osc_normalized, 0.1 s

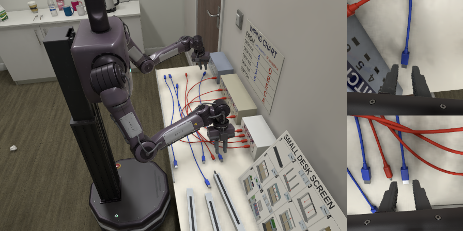R 495 -257 804, 0 -26 -97, 100 2 0, 26. L 582 464 805, 24 17 -96, -87 47 -14, 23. Base. Camera 210 -1009 1699, 8 75 -65, 99 -14 -4

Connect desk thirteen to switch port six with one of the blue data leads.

[0.001, 0.000, -0.014, 0.000, 0.000, 0.000, 0.54, 0.003, -0.002, -0.014, 0.000, 0.001, -0.006, 0.59, 0.000, 0.000, 0.000]
